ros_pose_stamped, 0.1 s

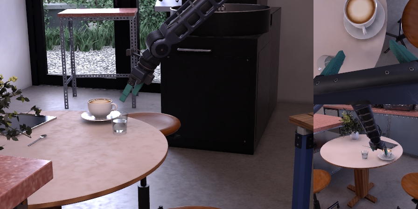R 769 643 106, 35 38 -85, 71 -71 -3, 110. Camera -961 1366 572, 87 -42 -26, -44 -90 -2
pose: {position: {x: 0.7690, y: 0.6433, z: 0.1061}, orientation: {x: -0.891, y: -0.364, z: -0.244, w: 0.115}}
gripper: {position: 0.1100}

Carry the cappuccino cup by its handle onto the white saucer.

pose: {position: {x: 0.7609, y: 0.6363, z: 0.1170}, orientation: {x: -0.892, y: -0.368, z: -0.233, w: 0.119}}
